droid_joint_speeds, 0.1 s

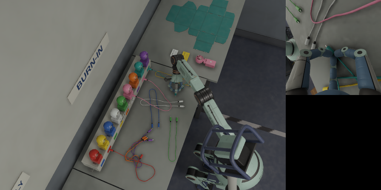R joints 41 50 41 26 111 29, 466 -294 7, -21 56 -80, 27 -75 -60, 7, tips 0 -13 133, 11 5 133, -8 5 134. Torso joints 53. Base. Camera 211 709 1868, 22 -42 -88, -92 -40 -4

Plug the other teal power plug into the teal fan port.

[0.00, -0.05, 0.06, 0.00, -0.01, -0.01, 1.00, 0.000, 0.000, 0.000, 0.000, 0.000, 0.000, 0.005, -0.004, 0.011, 0.000, 0.000, 0.000, 0.00]
